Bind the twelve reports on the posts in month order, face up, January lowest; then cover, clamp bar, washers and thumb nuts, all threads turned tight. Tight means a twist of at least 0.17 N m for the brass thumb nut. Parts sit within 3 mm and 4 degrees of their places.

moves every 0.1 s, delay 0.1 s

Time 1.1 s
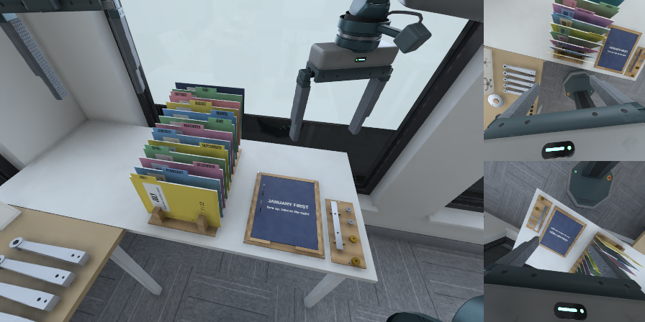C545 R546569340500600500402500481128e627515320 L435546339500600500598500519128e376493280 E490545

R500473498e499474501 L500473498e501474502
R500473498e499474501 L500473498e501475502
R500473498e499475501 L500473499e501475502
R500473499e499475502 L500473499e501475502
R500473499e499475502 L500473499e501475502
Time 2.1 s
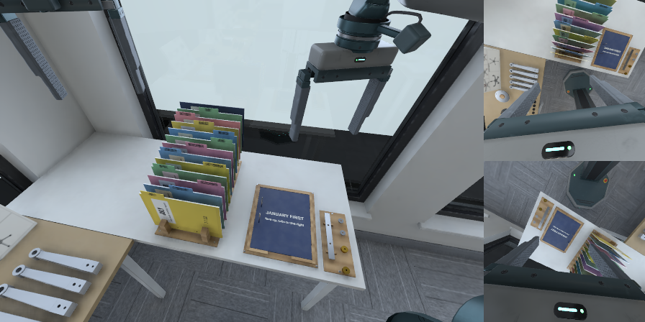C545 R546570340500600500402500481128e627516320 L435547339500600500598500519128e376493279 E490545

hold
hold
hold
B502500498
B508501490
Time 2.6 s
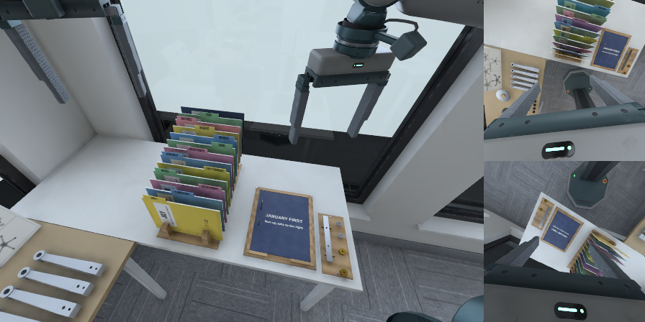C545 R546571340500600500402500481128e627517320 L435548339500600500598500519128e376494280 E490545

B518502476
L500500501 B529503462
B539503451
B546503443
B549502438
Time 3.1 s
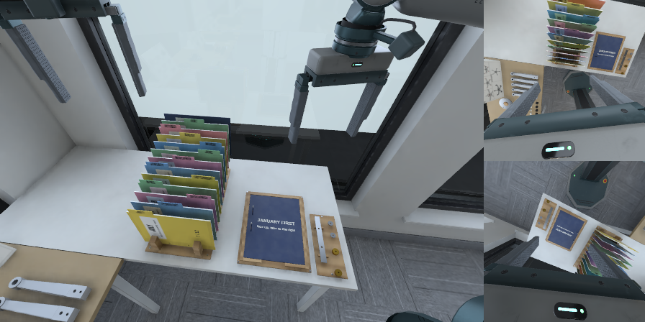C545 R546571341500600500402500481128e628517322 L435548340500600500598500519128e377495287 E490545

B549502437
B547503440
B542503446
B534502456
B525502468
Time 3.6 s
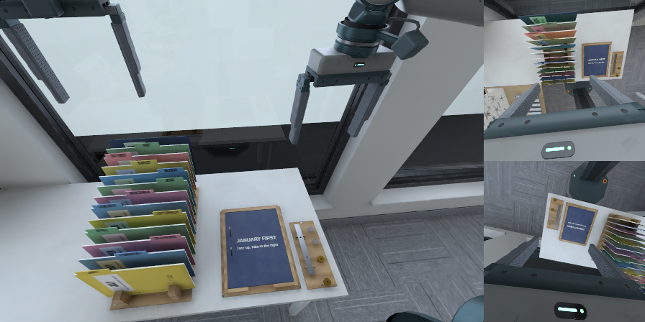C545 R546571339500600500402500481128e628517319 L435548339500600500598500519128e376494282 E490545

B514501482
hold
hold
hold
hold
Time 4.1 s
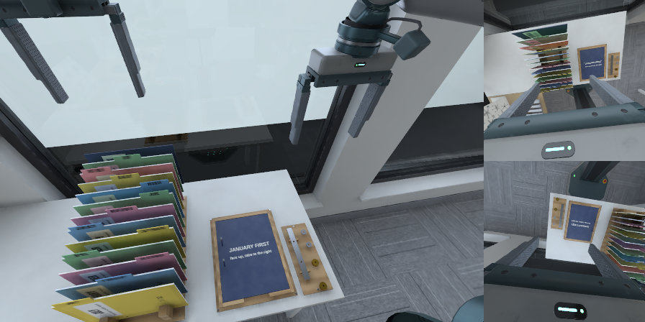C545 R546571339500600500402500481128e627517319 L435548338500600500598500519128e375494278 E490545

hold
hold
hold
hold
hold
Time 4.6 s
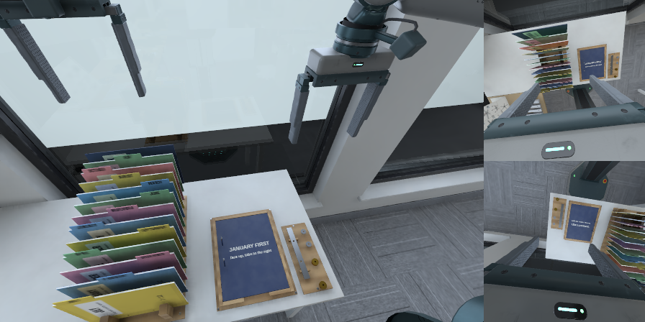C545 R546571340500600500402500481128e627517320 L435548339500600500598500519128e376494279 E490545

hold
hold
hold
E502501
E519509
